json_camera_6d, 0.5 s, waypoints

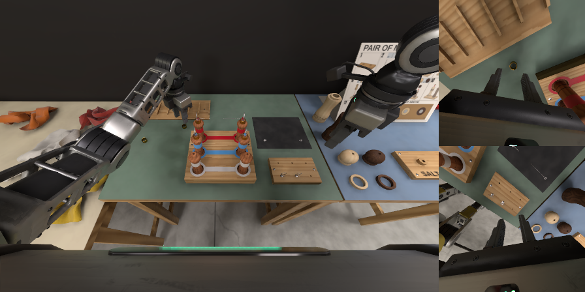R 290 -19 371, 0 58 82, 64 -63 44, 30. L -158 -119 603, -5 56 83, 75 56 -34, 42. Base. Head 0 55. Camera 489, 0 -57 -82
{"right": {"position": [0.290, -0.019, 0.371], "rotation": [-0.768, -0.525, 0.368, 0.641, -0.627, 0.443], "gripper": 0.030}, "left": {"position": [-0.158, -0.119, 0.603], "rotation": [0.654, -0.609, 0.449, 0.755, 0.562, -0.338], "gripper": 0.042}, "base": [0.000, 0.000, 0.000], "head": [0.000, 0.959]}

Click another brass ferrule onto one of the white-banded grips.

{"right": {"position": [0.290, -0.019, 0.371], "rotation": [-0.768, -0.525, 0.368, 0.641, -0.626, 0.444], "gripper": 0.030}, "left": {"position": [-0.155, -0.092, 0.646], "rotation": [0.606, -0.653, 0.455, 0.796, 0.498, -0.345], "gripper": 0.042}, "base": [0.000, 0.000, 0.000], "head": [0.000, 0.958]}
